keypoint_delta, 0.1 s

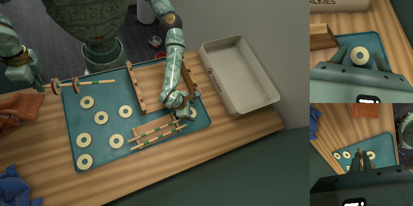R -348 539 239, 4 97 -25, -16 25 95, 10. L 270 684 215, 70 71 -4, -5 0 -100, 80. Base. Camera 1527, 11 93 34, 99 -12 0

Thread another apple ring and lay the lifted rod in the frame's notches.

R500500500498502510501497491 L500502499499498500500499500 B500500500
